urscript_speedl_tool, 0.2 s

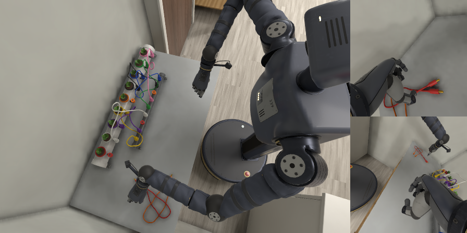R 100 965 481, 0 100 0, -37 0 -93, 11, tips 18 28 106, 18 66 108, 6 43 74, -10 40 66, -21 39 60. L -241 1039 -37, 0 100 0, 59 0 81, 41, tips 15 -9 117, 15 -85 118, 6 -44 74, -10 -40 66, -21 -39 60. Base. Camera 1106, -5 94 33, 100 5 0

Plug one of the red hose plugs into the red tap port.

speedl(in_tool([0.000, 0.000, 0.000, 0.00, 0.00, 0.00]), a=5) # right
rq_move(225) # right
set_thumb([0.000, 0.000, 0.000]) # right
set_index([0.000, 0.000, 0.000]) # right
set_middle([0.000, 0.000, 0.000]) # right
set_ring([0.000, 0.000, 0.000]) # right
set_little([0.000, 0.000, 0.000]) # right
speedl(in_tool([0.045, -0.016, 0.076, 0.00, 0.00, 0.00]), a=5) # left
rq_move(146) # left
set_thumb([0.000, 0.000, 0.000]) # left
set_index([0.000, 0.000, 0.000]) # left
set_middle([0.000, 0.000, 0.000]) # left
set_ring([0.000, 0.000, 0.000]) # left
set_little([0.000, 0.000, 0.000]) # left
set_base([0.000, 0.000, 0.00])
